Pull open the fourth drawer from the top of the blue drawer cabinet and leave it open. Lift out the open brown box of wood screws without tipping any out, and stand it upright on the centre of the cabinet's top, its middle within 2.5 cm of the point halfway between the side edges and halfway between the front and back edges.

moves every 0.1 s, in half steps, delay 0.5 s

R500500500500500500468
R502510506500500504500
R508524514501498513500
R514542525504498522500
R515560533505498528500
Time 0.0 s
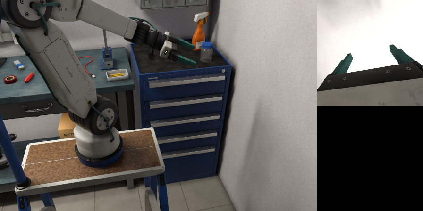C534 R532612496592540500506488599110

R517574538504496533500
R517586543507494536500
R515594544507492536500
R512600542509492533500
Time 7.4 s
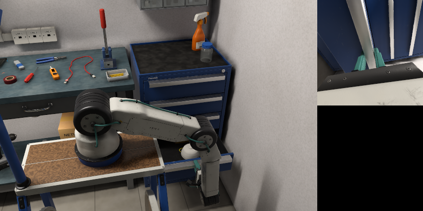C534 R548788525480499598500400499024

R508512465
R506512476
hold
hold
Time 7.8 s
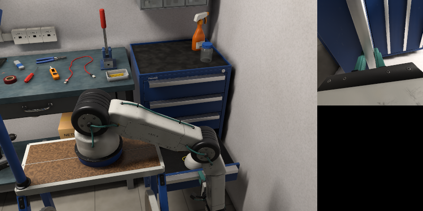C534 R551788506480499598500400499024

hold
R502512495497502499518
hold
R502512493
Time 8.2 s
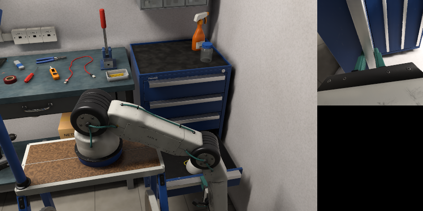C534 R553788498480499598500400499024

R503512492
R503512490
R503512486
R506510472
R509502458498502501500
R509480458490504508500
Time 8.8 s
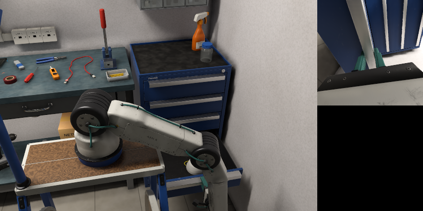C534 R553788498480499598500400499024

R510462460485508517500
R511450472480510521500
R505446485477510524500
R503446497478510526500
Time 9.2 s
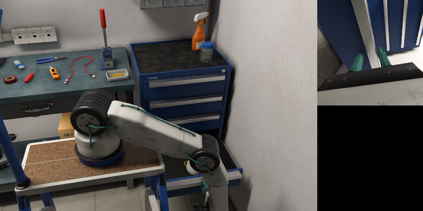C534 R554789492481500598500400500042

R499452509478510526500
R494460524478510526500
R492468535478510526500
R490478547478510526500
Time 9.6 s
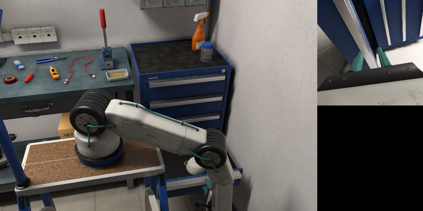C534 R556781486487511599514402512042

R487486556477512524500
R484494564477512524500
R482502569477512524500
R479508573477514524500
